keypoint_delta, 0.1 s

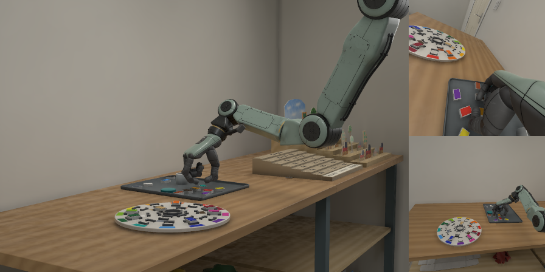R -11 334 1848, 4 99 -11, -93 0 -37, 8, tips 22 37 129, 24 76 131, 8 52 89, -13 48 80. Base. Camera 364, 0 10 100, 100 0 0

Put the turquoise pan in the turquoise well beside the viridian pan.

R502503542504500499495500497i500500500m500500500r500500500 B500500500
